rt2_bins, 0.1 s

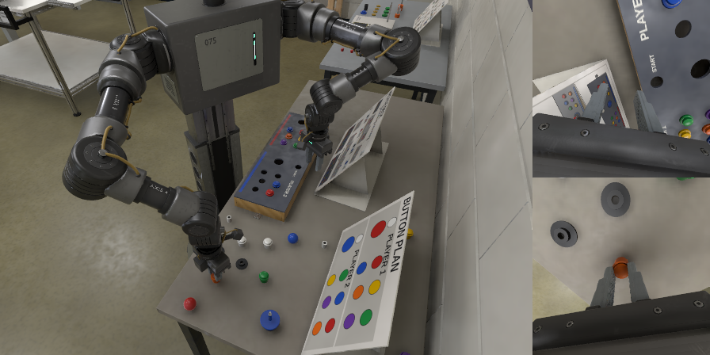R 486 -296 39, 0 0 -100, 98 18 0, 20. L 342 180 117, 0 0 -100, -100 -3 0, 40. Base. Camera 975 -429 907, -60 38 -70, 55 83 -1

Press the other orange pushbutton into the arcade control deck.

0 124 133 138 128 128 130 254 128 128 128 128 128 128 162 128 128 128
